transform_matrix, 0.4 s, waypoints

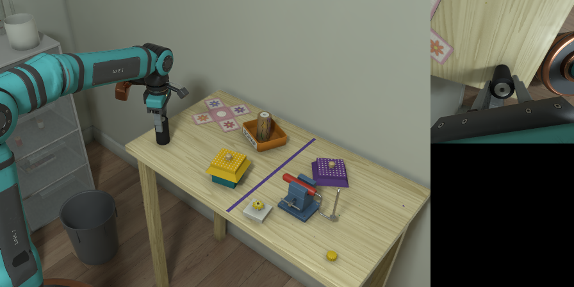R 611 253 74, 0 0 -100, -69 -72 0, 43. Camera 120 -799 902, 43 65 -62, 83 -56 -1
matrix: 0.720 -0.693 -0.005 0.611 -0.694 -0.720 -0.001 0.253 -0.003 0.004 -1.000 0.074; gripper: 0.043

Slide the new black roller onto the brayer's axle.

matrix: 0.721 -0.693 -0.004 0.613 -0.693 -0.721 0.001 0.247 -0.003 0.002 -1.000 0.167; gripper: 0.036
